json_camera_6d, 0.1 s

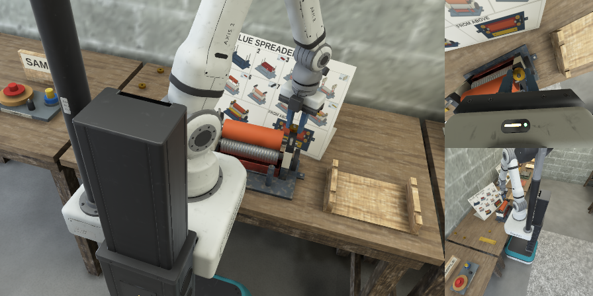R 203 -62 1033, -6 74 67, 80 44 -41, 25. Base. Camera 794, 6 -74 -67
{"arm": {"position": [0.203, -0.062, 1.033], "rotation": [0.601, -0.514, 0.612, 0.797, 0.439, -0.414], "gripper": 0.025}, "base": [0.000, 0.000, 0.000]}

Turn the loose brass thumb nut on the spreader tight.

{"arm": {"position": [0.203, -0.061, 1.032], "rotation": [0.552, -0.539, 0.636, 0.832, 0.408, -0.376], "gripper": 0.040}, "base": [0.000, 0.000, 0.001]}
